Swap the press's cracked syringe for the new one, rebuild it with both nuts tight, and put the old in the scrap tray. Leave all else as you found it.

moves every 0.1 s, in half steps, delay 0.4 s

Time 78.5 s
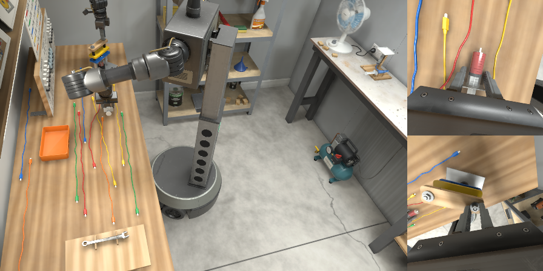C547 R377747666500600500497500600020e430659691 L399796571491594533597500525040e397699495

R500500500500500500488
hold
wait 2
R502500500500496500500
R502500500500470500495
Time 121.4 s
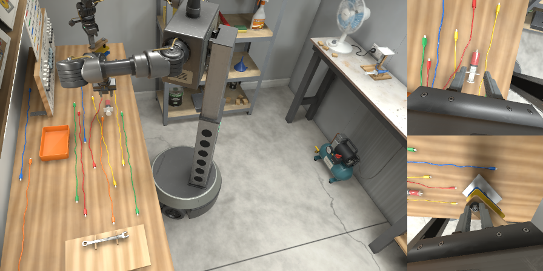C547 R367747642500600500464500593020e422661666 L400772568491594533597500525040e396681490

hold
hold
R502500502500500500488
hold
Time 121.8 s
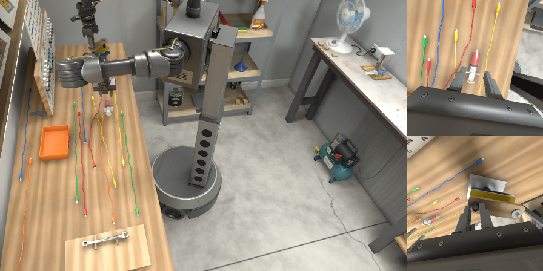C547 R367747642500600500497500600020e422662666 L400772568491594533597500525040e396681490

R500500500
hold
R500500500500494500500
R500500500500464500500
R500500500500430500495
R500500500500400500500e505474493
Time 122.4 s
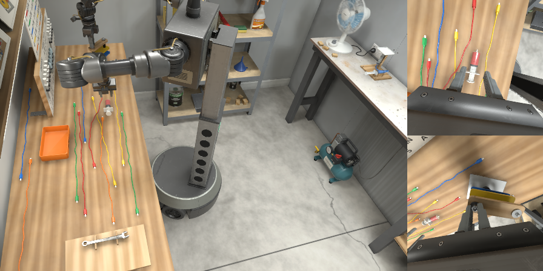C547 R367747642500600500497500600012e422662666 L400772568491594533597500525040e396681490

R500500500500384500500
R500500500500376500500
R500500500500374500500e502488496
R500500498500376500500e502494500
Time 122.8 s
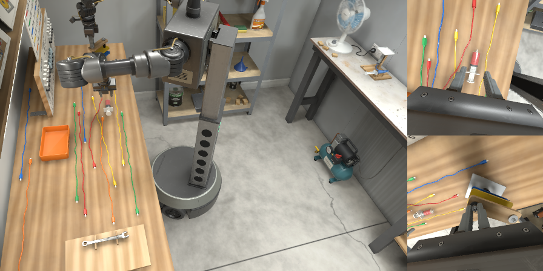C547 R367747642500600500465500594012e422659666 L400772568491594533597500525040e396681490

R500500498500376500500e502496500
R500500498500374500500e500502500
R502500498500374500500e500502502
R502500498500374500500e500500502
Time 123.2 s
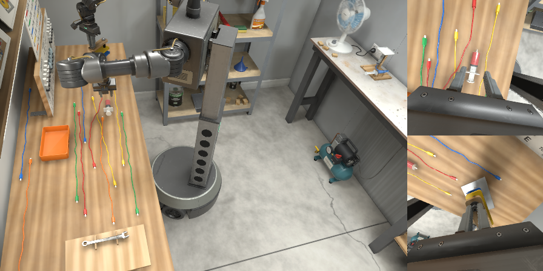C547 R367747642500600500405500532012e423656665 L400772568491594533597500525040e396681490

R502500498500374500500e500500500
R502500498500376500500e500500500
R502500500500376500500e500500500
R504500500500376500500e500500500
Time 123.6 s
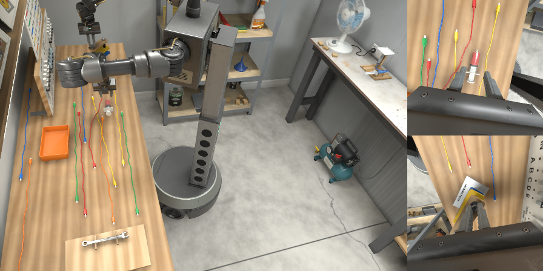C547 R367747642500600500415500447012e423655664 L400773568491594533597500525040e396681490

R504500500500374500500e500498500
R504500500500374500500e500498500
R504500500500376500500e498502500
R502500502502374500500e498504498
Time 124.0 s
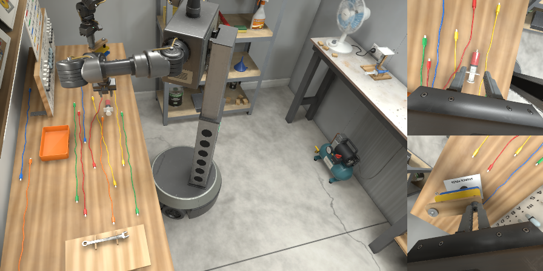C547 R367747642500600500488500401012e423655664 L400773568491594533597500525040e396681490

R502500502502374500500e500500500
R502500502500376498500e500502500
R502500502500376498500e500498498
R500500502500374500500
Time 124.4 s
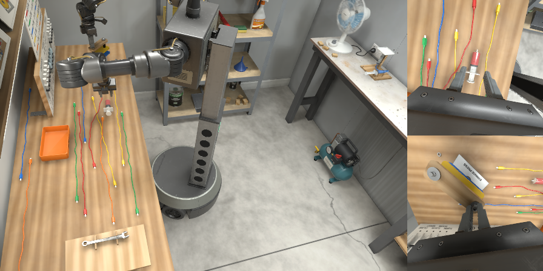C547 R367747642500600500570500429012e423655664 L400772568491594533597500525040e396681490

R500498502500382500500
R500494502502424500500
R500492502502470500500
R500494502
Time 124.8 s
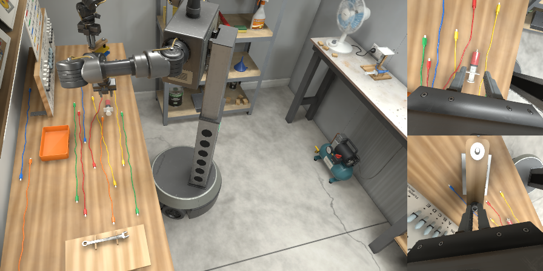C547 R367747642500600500600500510012e423654664 L400772568491594533597500525040e396681490

hold
hold
hold
R502488498
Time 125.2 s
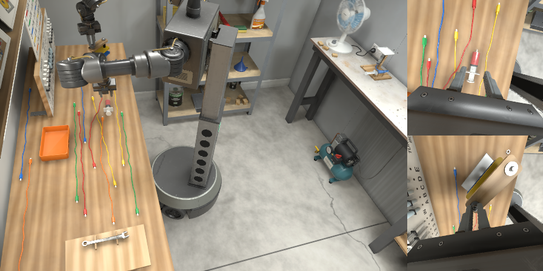C547 R367746642500600500585500553012e424651662 L400772567491594533597500525040e396681490

R504478500500504500500
R515478504500518500500
R531486508500536500500
R554492514500564500500
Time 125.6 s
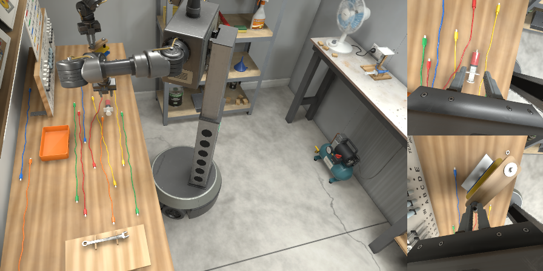C547 R367745642500600500585500552012e424651662 L400772568491594533597500525040e396681490

R573496517500586500500
R583500518498598500500
R587504518498602500500
R587508518500604500500
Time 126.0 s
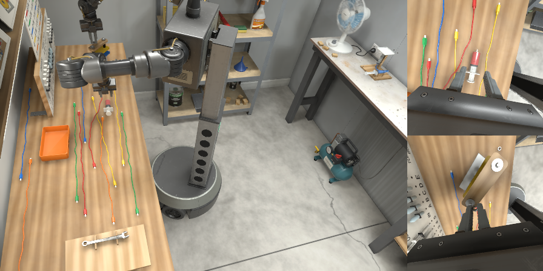C547 R373742643500600501596500529012e426647669 L400772567491594533597500525040e396681490

R585512518500606498500
R581524516500606498500
R572536515500606498500e516532548
R558554513500604500500e509542537
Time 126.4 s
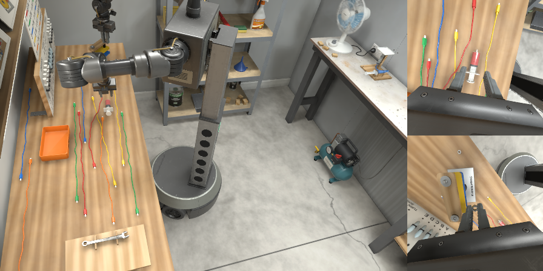C547 R391742647499600500591501459012e431648687 L400772568491594533597500525040e396681490

R541566509500606500500e501554528
R525578505500606500500e492568513
R508584501500604500500e489572507
R498588498498604500500e488578497
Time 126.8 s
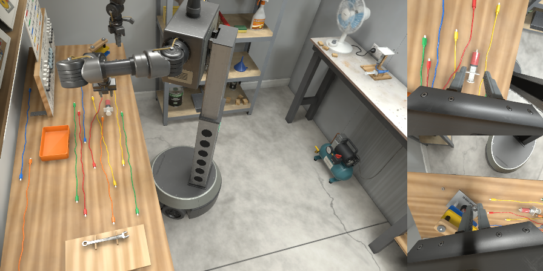C547 R404748650500600500547500412012e434653696 L400772568491594533597500525040e396681490

R492588497498606500500e489576495
R488586497500604500500
R486586498500604500500
R486584498500602502500
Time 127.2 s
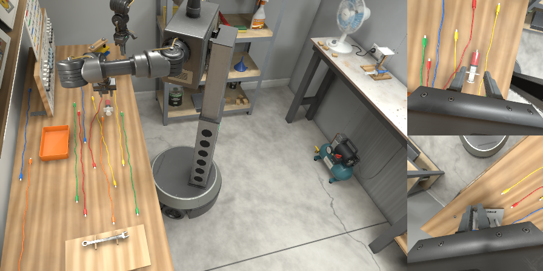C547 R408766651501600500466500406012e433670700 L400773568491594533597500525040e396681490

R486582498500596502500
R492572497500570502500
R496556498500538502500
R498538498500516500500
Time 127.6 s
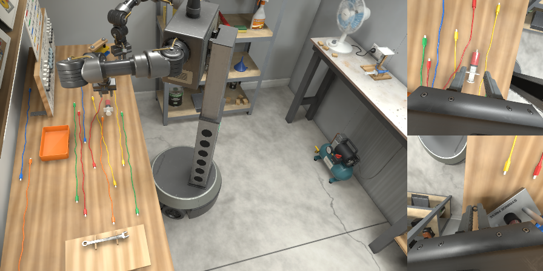C547 R405784651501600500411501454012e431686697 L400772568491594533597500525040e396681490

R498522500500504500510
R500510500500500500509
hold
hold
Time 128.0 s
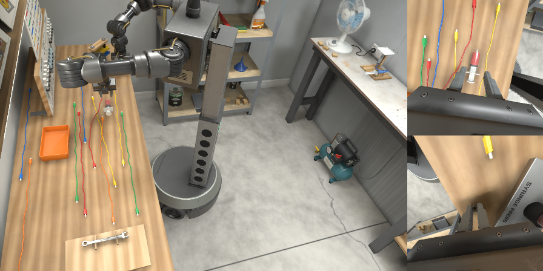C547 R404797650500600500401500487012e432697695 L400772568491594533597500525040e396681490

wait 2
R500486500
R500468500500502500515e496476502
R500440500500506500500e497458508
R502416500500510500500e497442512
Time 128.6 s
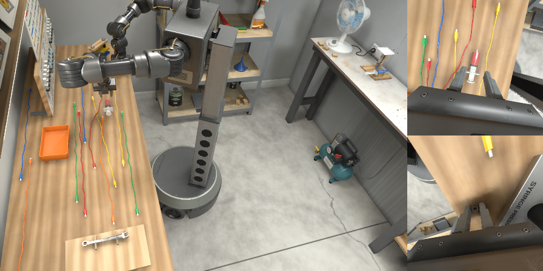C547 R404798650500600500401500487021e432698695 L400772568491594533597500525040e396681490

R500396500500516500500e500428514
R500386500500520500500e499406510
R498382498500522500500e500388500
R496386498500522500500e506390497
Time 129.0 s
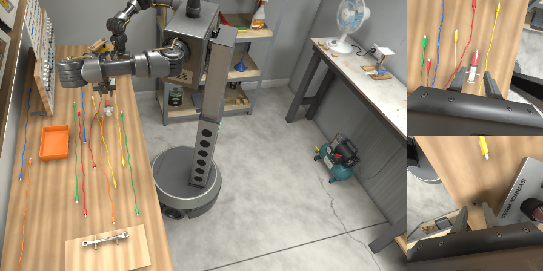C547 R404787650500600500400500491036e432690697 L400773568491594533597500525040e396681490

R485386496500522498500e506394485
R473386493500522498500e508398479
R450400488500522498500e500420466
R430418484500522498500e492436449
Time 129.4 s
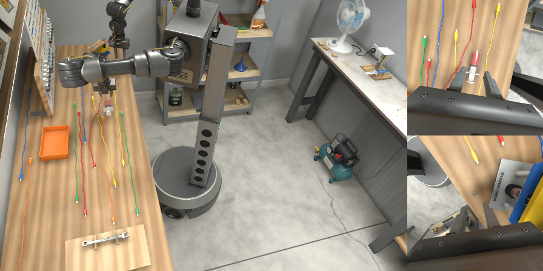C547 R403764650499600500400499506036e432670698 L400773568491594533597500525040e396681490

R407446479500522500500e477456424
R394468476500522500500e467480411
R394488476500520500500e462506406
R405496479500516500500
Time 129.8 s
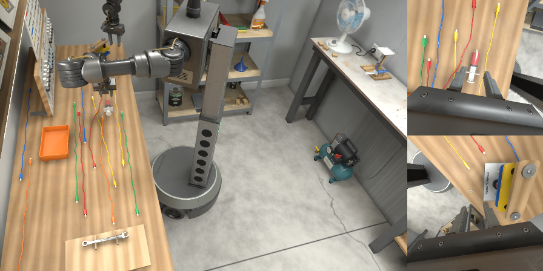C547 R394743648500600499402500521036e432652691 L400772568491594533597500525040e396681490

R430500486500512502500
R457502491500508502500
R481502496
hold
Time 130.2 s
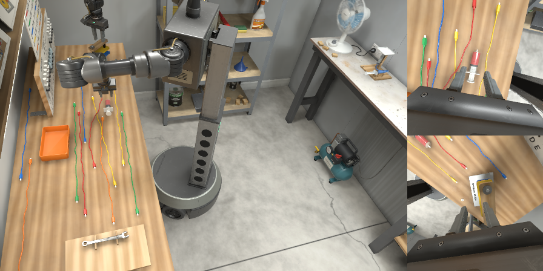C547 R373738643501600499406501535036e426651672 L400773567491594533597500525040e396681490

hold
hold
hold
hold
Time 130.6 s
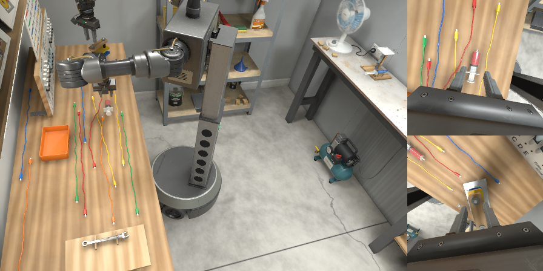C547 R367738642500600499408500538036e423654665 L400772568491594533597500525040e396681490

R500510500
R500524502502502500500
R500538502
R498542500
R498538500
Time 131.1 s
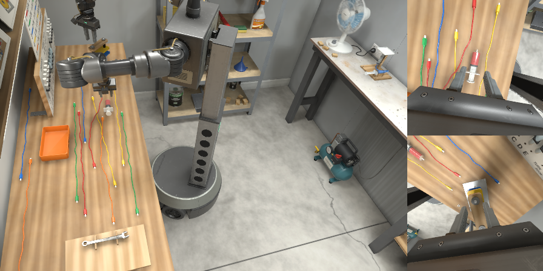C547 R367739642500600499408500538036e423654666 L400772568491594533597500525040e396681490

R500528500
R502516500
R502506500
hold
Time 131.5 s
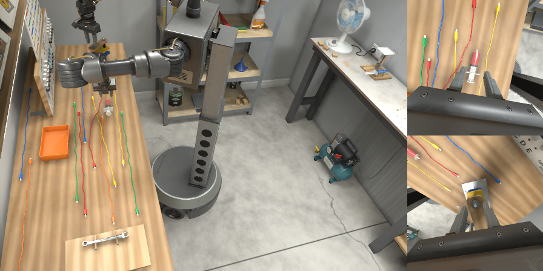C547 R367746642500600500408500539036e422659665 L400772568491594533597500525040e396681490

R500500500500500500480
hold
hold
hold
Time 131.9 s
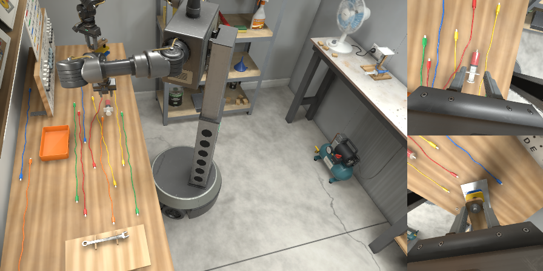C547 R367749642500600500408500539036e422661666 L400772568491594533597500525040e396681490

hold
hold
R500500500500500500492
hold
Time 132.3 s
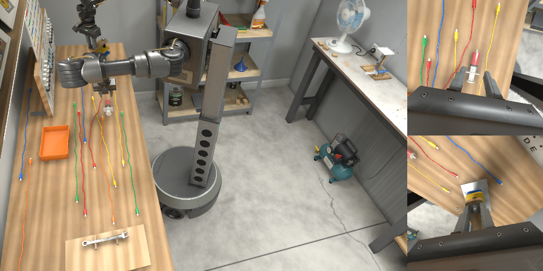C547 R367749642500600500408500539022e422661666 L400772568491594533597500525040e396681490

hold
R500488500
R500476500
R504464500
R512464499
R534474498
R558492495
R582514492e520490566
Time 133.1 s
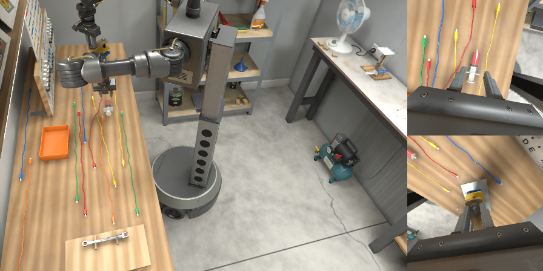C547 R367746642500600500408500539022e422658666 L400772568491594533597500525040e396681490

R592532491e518504562
R583560490e510526551
R567584490
R549602492
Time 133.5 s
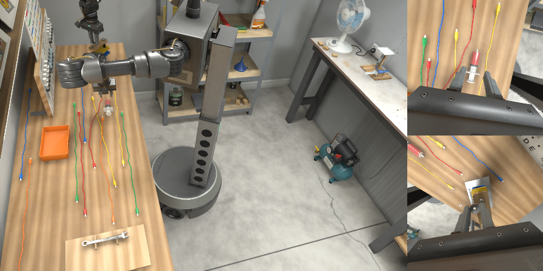C547 R376743641500600501408499539022e425654675 L400773567491594533597500525040e396681490

R534608496
R528614499
R526612497e492576499
R524608497e495574493
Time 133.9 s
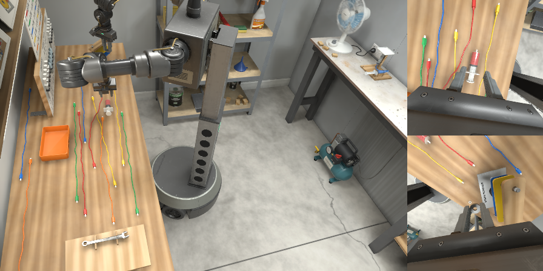C547 R392756639500600500408500539022e426663683 L400772568491594533597500525040e396681490

R520604498e499570492
R514586498
R508568499
R502540500
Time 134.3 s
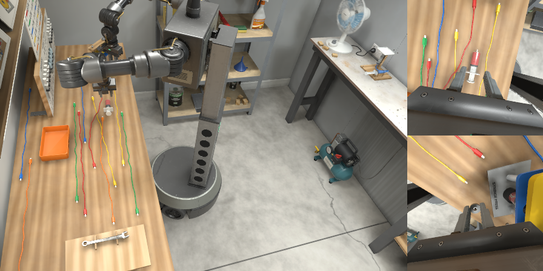C547 R397779639501600500408500539022e424680682 L400772568491594533597500525040e396681490

R502524500498500502510
hold
R502502502500500500500
R500500500
